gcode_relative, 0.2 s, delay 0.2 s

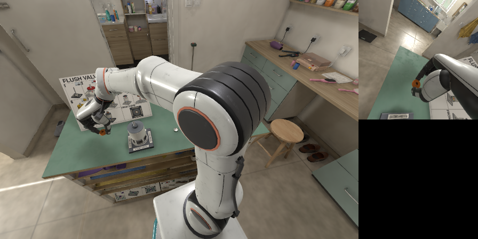R 507 323 131, -1 -1 -100, 42 91 -1, 12, tips 21 44 176, 22 90 178, 9 64 89, -15 61 80, -31 60 72. Camera 14 128 647, 62 -25 -75, -37 -93 0

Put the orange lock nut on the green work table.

G91 G1 X5.5 Y33.1 Z-31.5 A0.0 B0.0 C0.0 S0.0
